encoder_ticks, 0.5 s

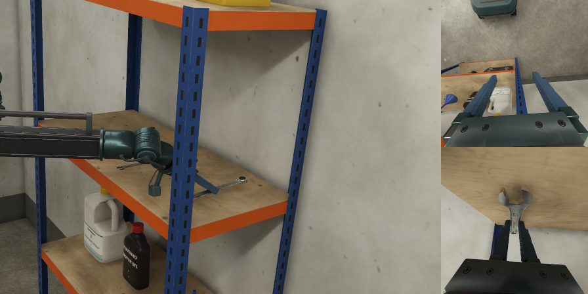R joints 29 209 228 30 -43 -39, 972 -597 1133, 80 -6 -59, 8 100 0, 17. L joints 0 100 100 0 -90 0, 651 169 1036, 0 0 -100, 0 100 0, 80. Torso joints 786. Camera 169 -1562 1702, 61 72 -34, 78 -62 9
2383,209,228,2390,1559,1609,17,2048,100,100,2047,1025,2049,80,786

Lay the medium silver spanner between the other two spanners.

2380,199,218,2455,1616,1558,0,2048,100,100,2047,1025,2049,80,786
